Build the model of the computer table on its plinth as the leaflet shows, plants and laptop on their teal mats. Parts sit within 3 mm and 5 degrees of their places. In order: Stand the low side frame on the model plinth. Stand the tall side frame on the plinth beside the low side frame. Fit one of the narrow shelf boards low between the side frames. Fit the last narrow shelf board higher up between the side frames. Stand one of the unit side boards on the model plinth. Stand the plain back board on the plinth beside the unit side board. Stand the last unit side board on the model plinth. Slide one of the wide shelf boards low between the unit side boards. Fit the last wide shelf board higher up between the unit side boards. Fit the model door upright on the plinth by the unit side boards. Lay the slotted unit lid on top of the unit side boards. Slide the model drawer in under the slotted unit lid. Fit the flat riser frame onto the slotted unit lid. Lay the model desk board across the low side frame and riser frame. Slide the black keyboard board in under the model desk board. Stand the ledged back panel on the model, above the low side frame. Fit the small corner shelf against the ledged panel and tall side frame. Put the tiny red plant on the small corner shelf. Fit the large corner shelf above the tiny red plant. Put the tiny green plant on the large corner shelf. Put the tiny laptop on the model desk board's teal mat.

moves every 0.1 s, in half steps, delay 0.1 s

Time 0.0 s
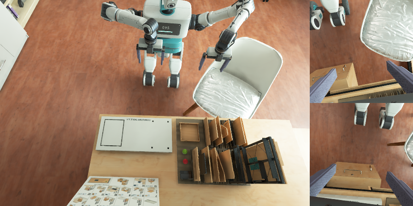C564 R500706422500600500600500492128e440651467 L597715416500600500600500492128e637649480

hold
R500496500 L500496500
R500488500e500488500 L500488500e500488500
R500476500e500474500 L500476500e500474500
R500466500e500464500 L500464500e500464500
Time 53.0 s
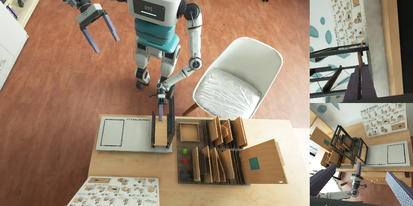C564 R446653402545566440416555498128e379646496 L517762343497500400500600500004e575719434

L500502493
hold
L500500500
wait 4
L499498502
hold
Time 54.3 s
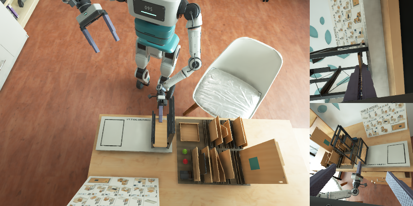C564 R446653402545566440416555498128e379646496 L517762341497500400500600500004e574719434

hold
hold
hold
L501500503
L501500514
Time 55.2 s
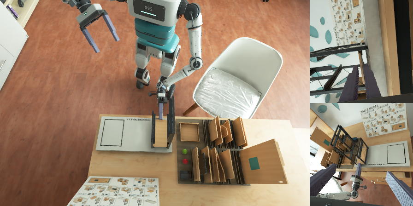C564 R446653402545566440416555498128e379646496 L517762347497501400499600501014e577719436

L523508556509490531500
L533512546515486546500
L540514538517484557500
L543516533519482562500
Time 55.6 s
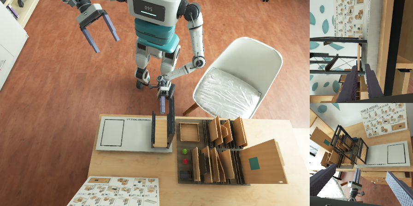C564 R446653402545566440416555498128e379646496 L522764360503508400476597507019e584721441

L543518530520480563500
L542514527519482565500
L542510523518482567500
L543506514517482566500
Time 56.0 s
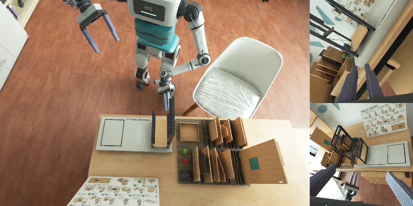C564 R446653402545566440416555498128e379646496 L531768367508527404432572514019e594720447

L541500506517482566500
L541496501514484567500
L543494498514484567500
L543494498514482567500
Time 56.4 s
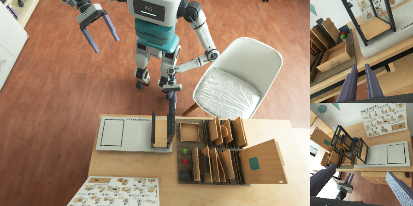C564 R446653402545566440416555498128e379646496 L541768369503542409404526509019e607713450

L541492497514482567500
L541492497513482568500
L540492496514482567500
L539490498513484564500
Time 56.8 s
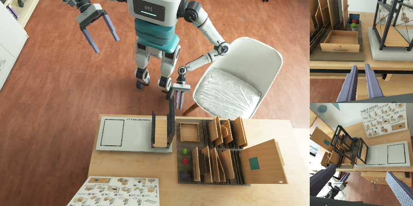C564 R446653402545566440416555498128e379646496 L549766369492549413402481498019e620701454

L535490495512486558500e535442507
L527494498510488546500e523458504
L518496497506492529500
L510498499502496515500
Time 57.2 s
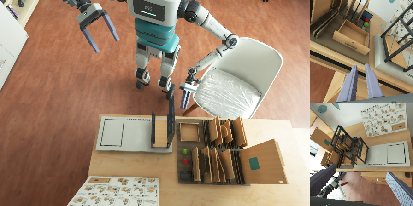C564 R446653402545566440416555498128e379646496 L558764368477551417424437483019e628689455

hold
hold
hold
B502500504
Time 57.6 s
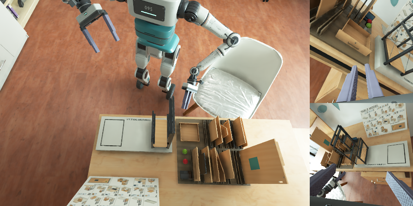C564 R446653402545566440416555498128e379646496 L559764368475550417429432481019e629687456

B510500514
B520501528
R501504494 B530501541
L503502499 B539502553
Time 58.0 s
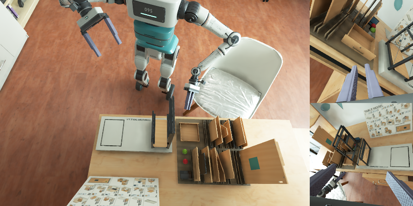C564 R451652393548566443417555493128e378646486 L566764366480550415430432477019e630688457

B545502562
R502500497 L501502498500498500500 B549503568
L501502498 B551503570
B550503569
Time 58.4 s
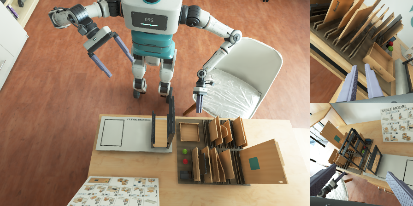C564 R470653364559566453420555476128e380646444 L588764360498550413436432463019e632687462

B547503566
B542503560
B536502550
B527501538
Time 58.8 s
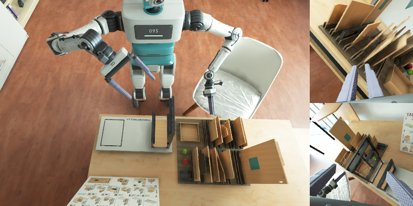C564 R494653339567566466426555461128e391646398 L611764358515550415445432451019e634688468

R496498502 B517501524
L497498501 B507500510
R495498504
R496500502
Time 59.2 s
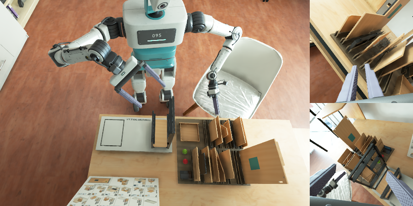C564 R503653332569566470428555457128e398646380 L618764359520550416448432448019e634688470

hold
hold
hold
L498500499500502500500
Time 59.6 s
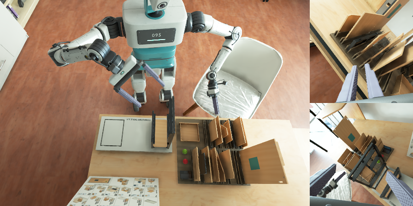C564 R502653333569566470428555457128e397646381 L617764359520550416448432448019e634688470

hold
hold
L505500499497498512500
L513500498494494526500
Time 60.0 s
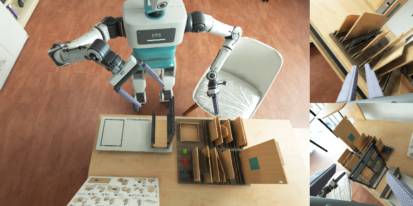C564 R502653333569566470428555457128e397646381 L617764359519550415449431448019e634688470

L523500497489492542500
L529500494485490556500
L529498494486488562500
L531498495486486562500
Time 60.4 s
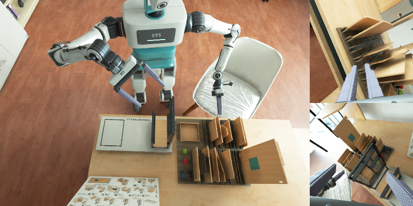C564 R502653333569566470428555457128e397646381 L622764357507547412480414453019e633688475

L537498496485486563500
L539500500486486566500
L538496499484486570500
L538492495481486570500
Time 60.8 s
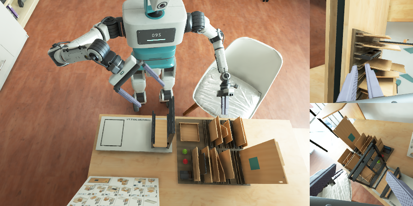C564 R502653333569566470428555457128e397646381 L631764357496538407530412463019e615708486

L539492493480486572500
L541490494482484573500
L540490496485486572500
L541490497485486572500
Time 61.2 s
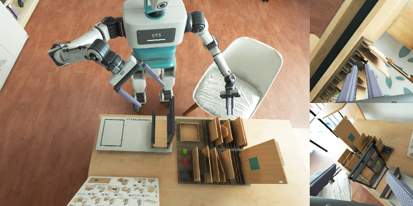C564 R502653333569566470428555457128e397646381 L640762356491520402577439480019e607717479

L543490498484486570500
L540492499486486566500
L534494497489488554500
L526496499493492540500
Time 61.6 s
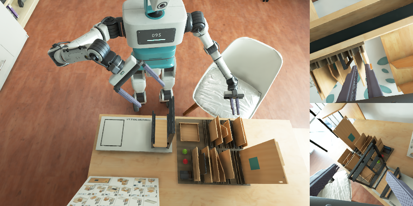C564 R502653333569566470428555457128e397646381 L649760356495504400599485494019e608720471

L516498500496496523500
L505500499498498508500
hold
L500500500
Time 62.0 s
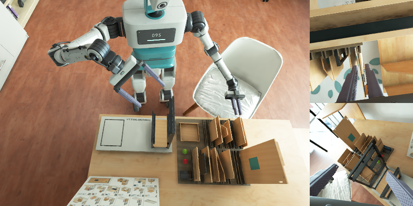C564 R502653333569566470428555457128e397646381 L652760356497500400600500497019e608720467

hold
L500500493
L500500481
L499500467
L498500457
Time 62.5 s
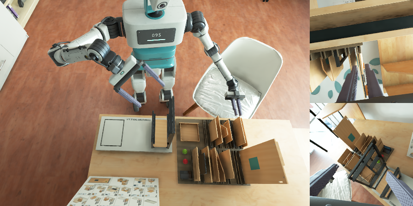C564 R502653333569566470428555457128e397646381 L652760354497500400600500497019e608720466

L499498455
L499500462
L499500474
L499500483
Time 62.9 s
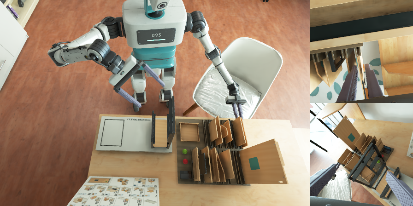C564 R502653333569566470428555457128e397646381 L652759344497500400600500497019e609721458

hold
L501500498
L500502500502498501481
hold
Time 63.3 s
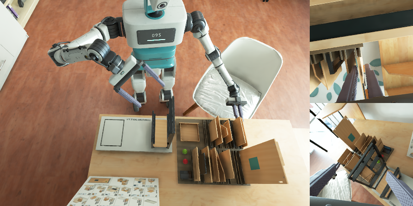C564 R502653333569566470428555457128e397646381 L651759342497500400600500497019e609721456

L500500500500500500500
hold
hold
hold
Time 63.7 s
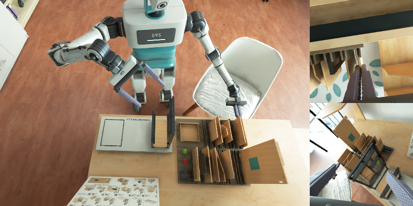C564 R502653333569566470428555457128e397646381 L651760342498500400600500498004e608721456

L500484500
L502468501
L501448503
L500432504500500496500e509488547
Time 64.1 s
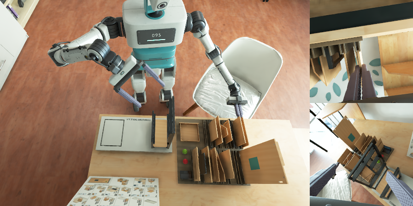C564 R502653333569566470428555457128e397646381 L651755342498501400600500498004e609720459

L495426516503500483500e511480563
L490430529506498471500
L483436544510498457500
L474440555514498445500
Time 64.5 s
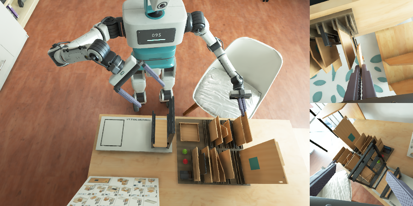C564 R502653333569566470428555457128e397646381 L650740347500506400599483499004e612715474

L459444553513496440500
L445446542508494440500
L433448530502492445500
L428450520498492452500
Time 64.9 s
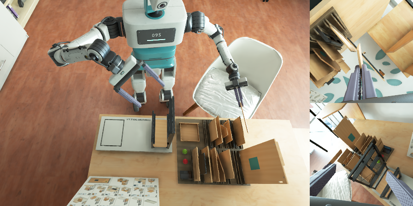C564 R502653333569566470428555457128e397646381 L640728358510514401581442500004e613704493

L441460514496494463500
L460474509498496476500
L479488504498500487500
L493496500
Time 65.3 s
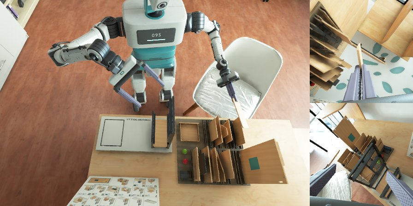C564 R502653333569566470428555457128e397646381 L629720361517510402564423503004e609702500

hold
hold
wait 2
L498502499
hold
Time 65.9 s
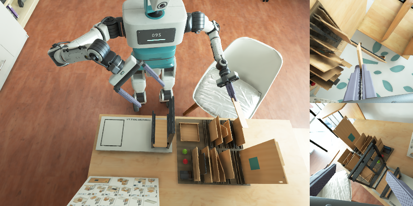C564 R502653333569566470428555457128e397646381 L629720361516509402564423503004e608703501

hold
hold
B497500497
B487500487
B474501474
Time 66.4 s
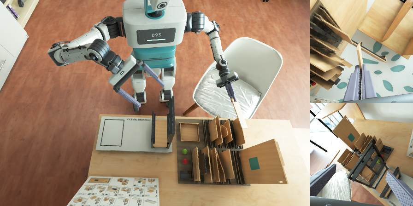C564 R501653333568566470428555457128e397646382 L628721360516510402564423503004e608703501

R496496507 L498496503 B462501462
L499498502 B452502452
L498498499 B445503444
B441503439
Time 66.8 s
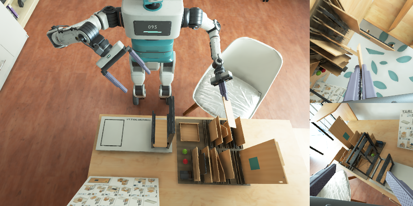C564 R483653353564566461423555467128e388646410 L613720363503509400564423495004e610703504

L499498502 B439503438
R499500502 B441503440
R500500500 B446503445
B454503453
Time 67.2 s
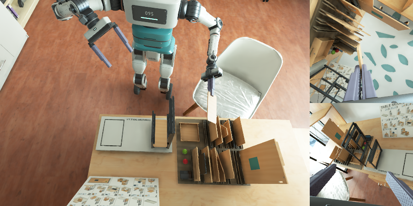C564 R462653386556566449418555482128e379646459 L591720371484509402561423483004e616703510

L501502498 B464502463
B476501474
R500502496 L501502498 B488500488
R501502494 L504502498
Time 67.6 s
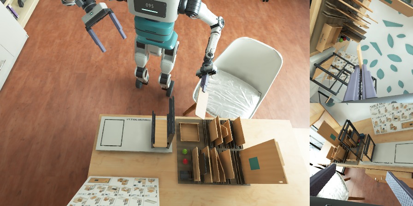C564 R455652404550566444417555490128e379646491 L581720377475509404560423477004e620703513

hold
R501502498
hold
hold
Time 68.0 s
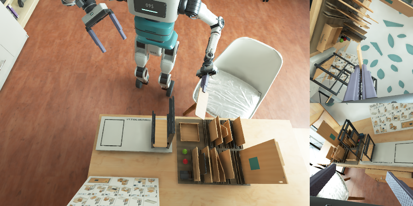C564 R455653404550566444417555490128e379646492 L581720377474509404559423477004e620703513

hold
L484504504500498496500
L462510512500494488500
L438516521501488479500
